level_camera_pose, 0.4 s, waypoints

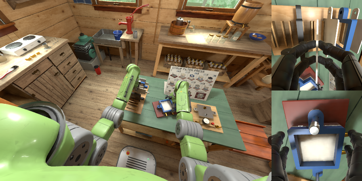R 320 754 405, 0 100 0, 18 0 -98, 126, tips 18 -73 148, 18 72 148, -18 71 148, -18 -72 148. L 0 653 517, 7 97 22, 30 -23 93, 0, tips 18 7 145, 18 -6 146, -18 -6 146, -18 7 145. Base. Camera 833, 0 80 60, 100 0 0
R580689351500600500518500402126t500500500i500500500m500500500r500500500 L500663379507597522530477593000t500500500i500500500m500500500r500500500 B500500500

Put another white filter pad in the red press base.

R578680355500600500510500401126i500502499m500503498r500499499 L513658365520578559524438575000t500468477i500545462m500544462r500456464
